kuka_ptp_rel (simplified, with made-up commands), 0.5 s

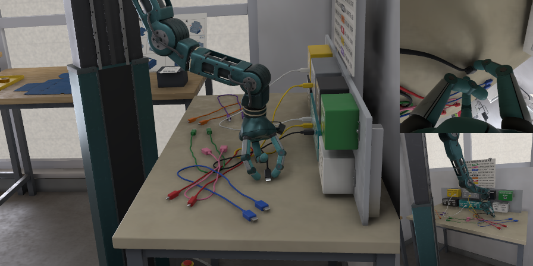R joints -32 16 58 7 -80 51, 449 174 11, 48 -19 -86, 80 -30 52, 37, tips 0 29 107, 22 13 152, -22 13 152. Torso joints 834. Base. Camera 1424 -544 554, -83 46 -33, 51 86 -7

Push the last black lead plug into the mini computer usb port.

PTP_REL {A1 -0.20, A2 -0.14, A3 0.16, A4 0.02, A5 0.00, A6 0.20}
GRIP(37.1)
